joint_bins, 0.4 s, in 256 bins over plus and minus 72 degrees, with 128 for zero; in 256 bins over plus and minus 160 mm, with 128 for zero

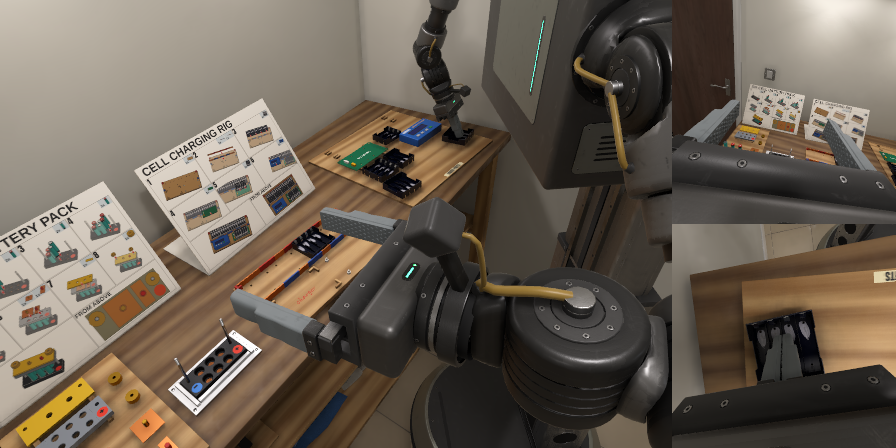R joints 45 84 -121 80 -36 20 120, 54 -643 32, -37 24 -90, 55 84 0, 0. L joints -3 45 55 138 -68 6 -97, 433 399 505, 85 -52 -7, -52 -85 -5, 110. Torso joints 935. Base. Camera 370 667 759, 7 -77 -63, -99 -1 -10

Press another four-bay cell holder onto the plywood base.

133 134 131 134 119 125 124 0 128 128 128 128 128 128 128 255 128 128 128 128
